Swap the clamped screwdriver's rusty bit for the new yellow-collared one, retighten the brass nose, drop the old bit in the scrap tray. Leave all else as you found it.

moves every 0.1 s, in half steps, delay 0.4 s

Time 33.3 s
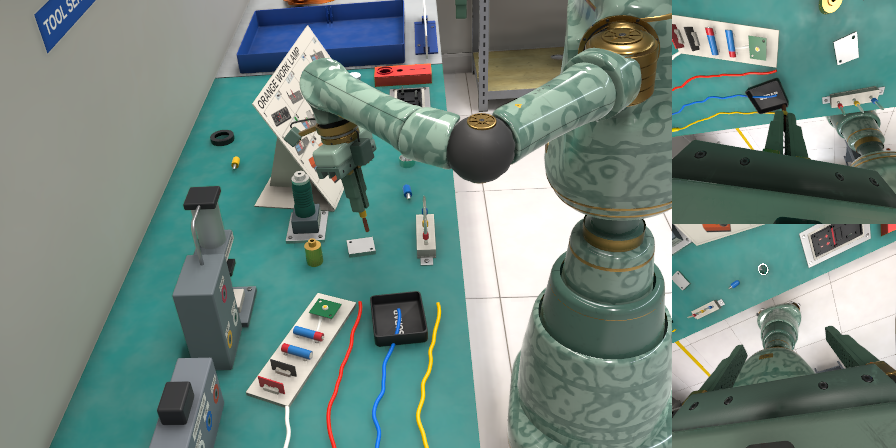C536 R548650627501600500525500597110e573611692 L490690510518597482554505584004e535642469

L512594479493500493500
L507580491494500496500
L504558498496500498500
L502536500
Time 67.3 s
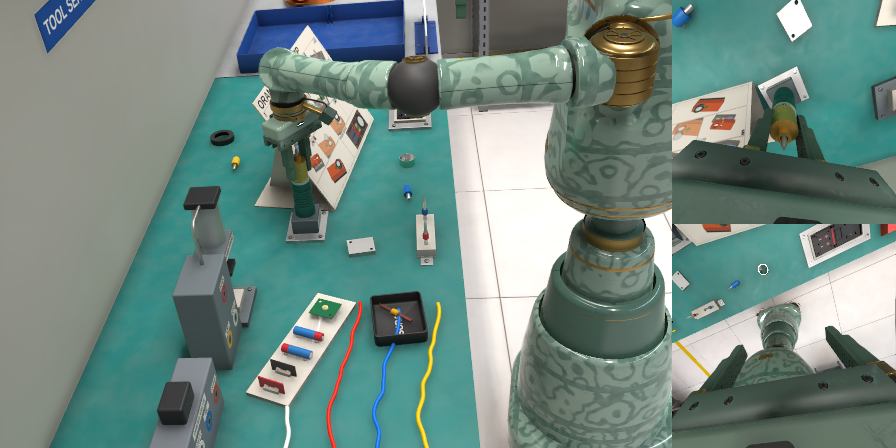C536 R548650627501600500525500597110e573611692 L458702570500600500419500442031e514640524

L502500500500606498500
L502500500498606498500
L502500500500604500500
L502500500500586500500
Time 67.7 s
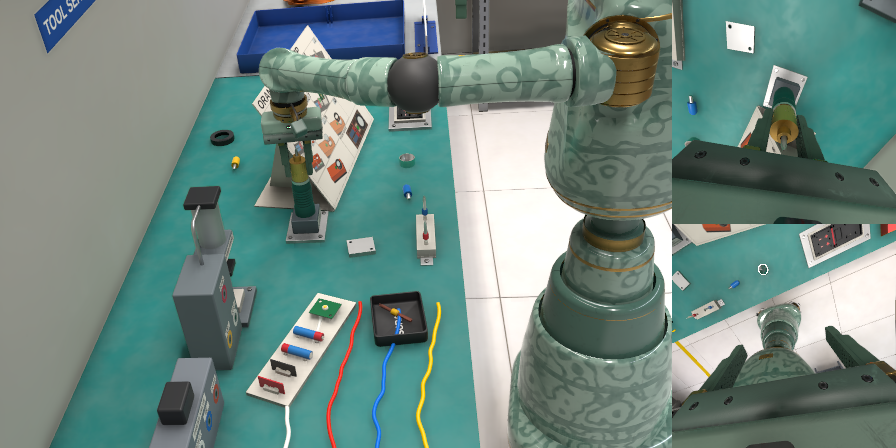C536 R548650627501600500525500597110e573611692 L458703570500600500400500509031e514639524

L502500500498564498500
L500500500500552500500
L500500500500546500500
L502500500498540500500
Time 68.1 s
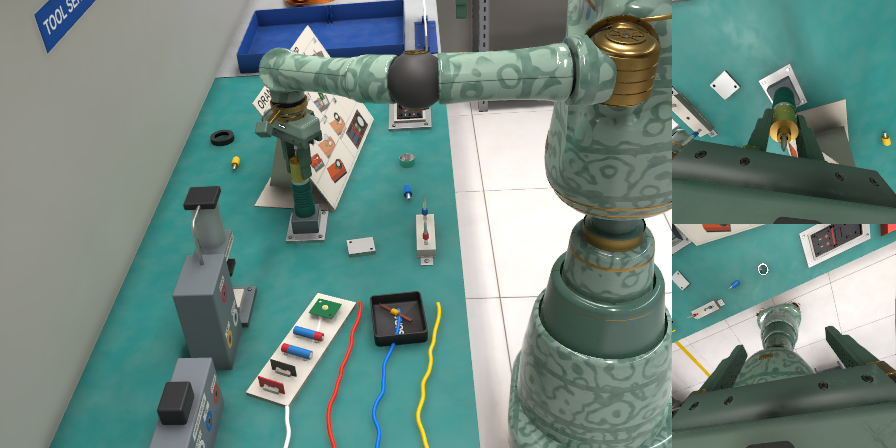C536 R548650627501600500525500597110e573611692 L458703570500600500443500582031e514638524

L502500500498532500500
L500500500500520500500
hold
hold
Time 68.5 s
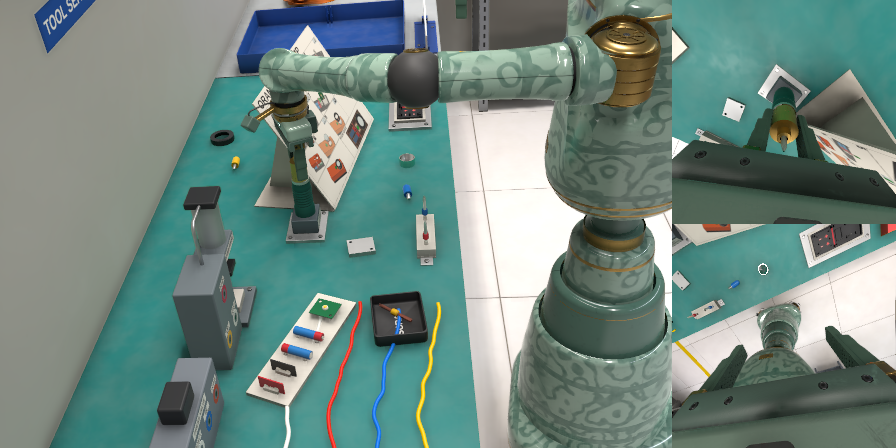C536 R548650627501600500525500597110e573611692 L458703570500600500475500597032e514638524

hold
L500500500498510500490
L500500500498518500500
L500500500500524500500
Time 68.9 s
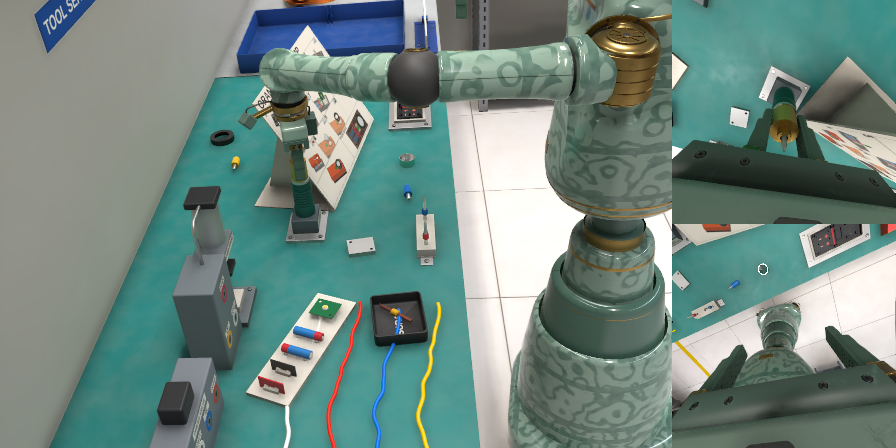C536 R548650627501600500525500597110e573611692 L458703570500600500486500599031e514638524

L502500500500526498500
L502500500498524500500
L502498500498518500500
L502498500500512500500
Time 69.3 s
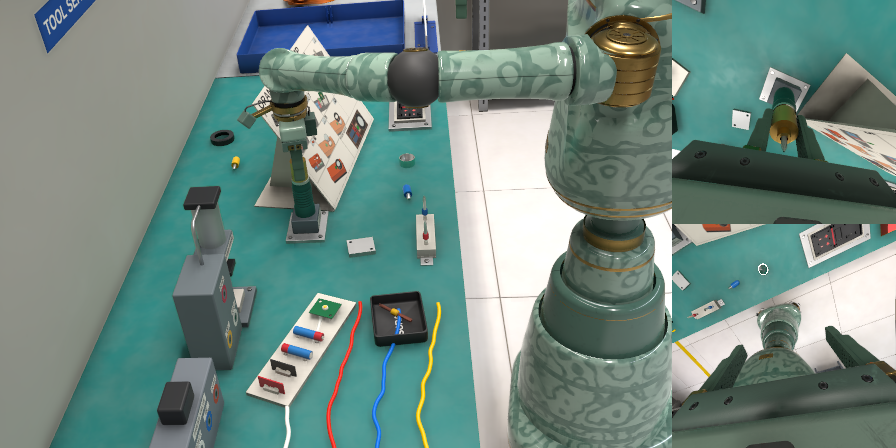C536 R548650627501600500525500597110e573611692 L458703570500600500492500600031e514638524

hold
hold
L502498500500506500526
hold
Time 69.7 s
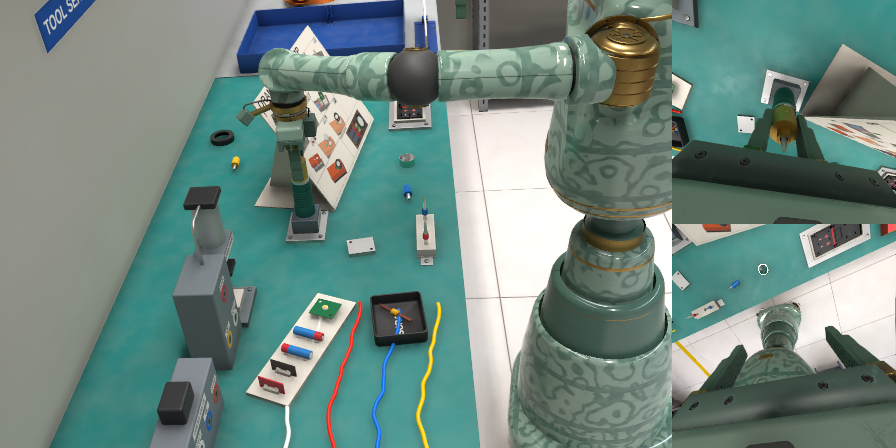C536 R548650627501600500525500597110e573611692 L458703570500600500505500600031e514637525

hold
hold
hold
L502496500500498500500
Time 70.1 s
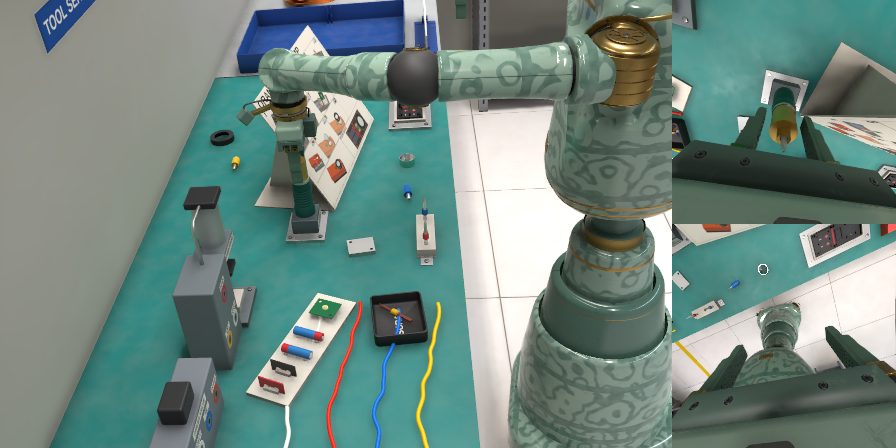C536 R548650627501600500525500597110e573611692 L458703570500600500507500600057e514637525

L502490500500496500500
L500474498500492500500
L500456498500484500500
L500432500500476500500e502472498
L504418500500470500500
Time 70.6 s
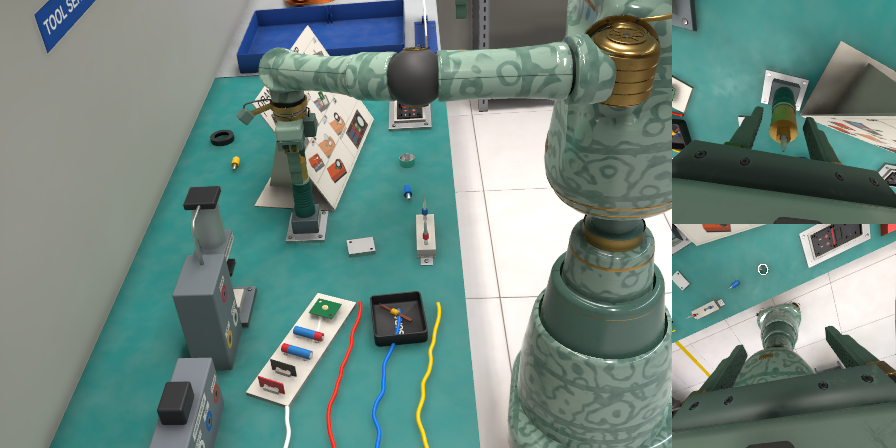C536 R548650627501600500525500597110e573611692 L458702570500600500507500600057e514637525

L519420493500466500500
L533430489500464500500
L539452485500468500500
L539472487500476498500
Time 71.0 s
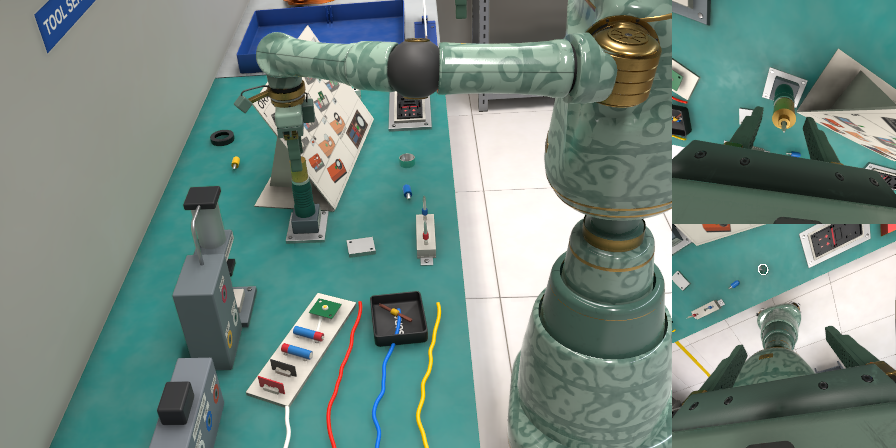C536 R548650627501600500525500597110e573611692 L458691570500600500493500600057e514631524

L525486490500488498500
L512494495500494500500
hold
hold
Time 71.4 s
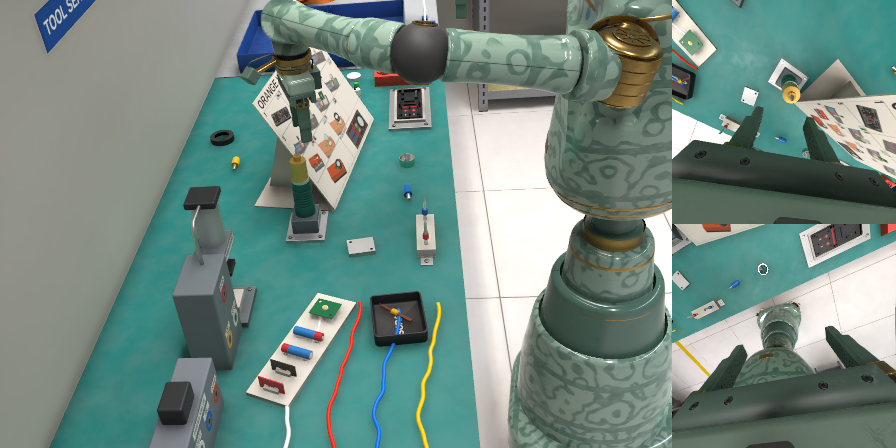C536 R548650627501600500525500597110e573611692 L464678568499600500471500596057e516624517

hold
hold
hold
hold
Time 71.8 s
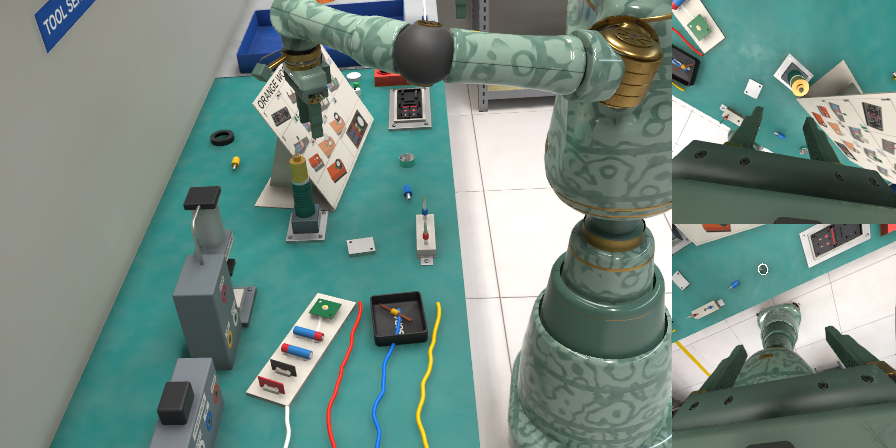C536 R548650627501600500525500597110e573611692 L467677567499600500464500593057e516622513

hold
hold
hold
hold
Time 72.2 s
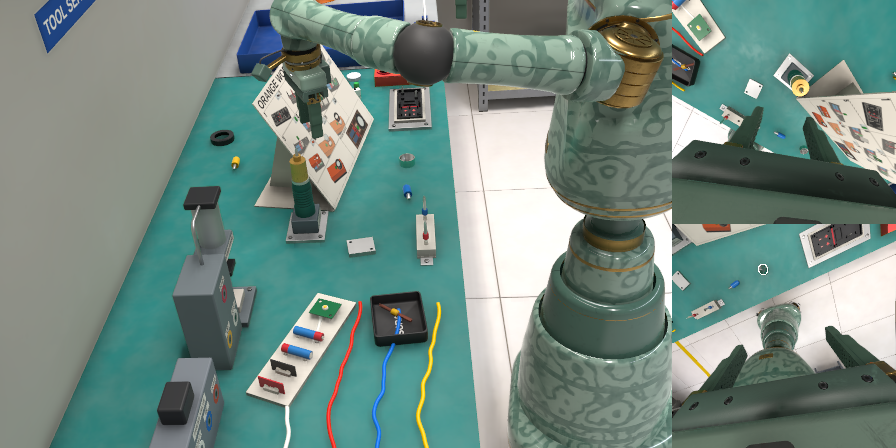C536 R548650627501600500525500597110e573611692 L467677567500600500465500594057e516622513

hold
hold
hold
hold
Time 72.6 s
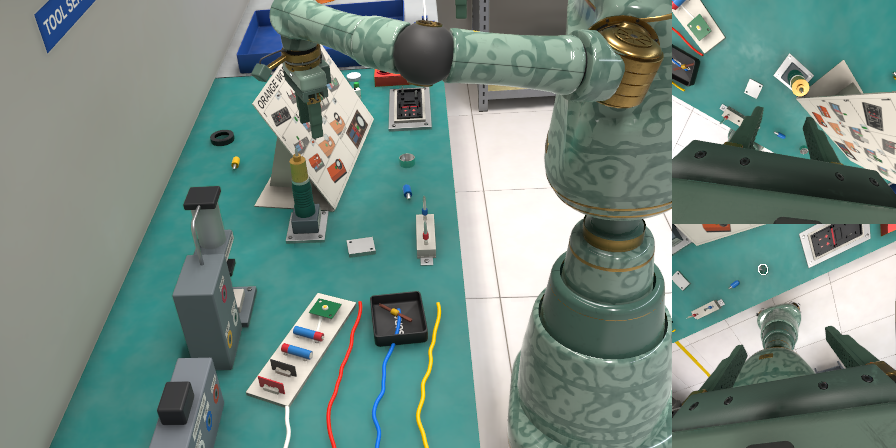C536 R548650627501600500525500597110e573611692 L467677567500600500465500594057e516623513

done
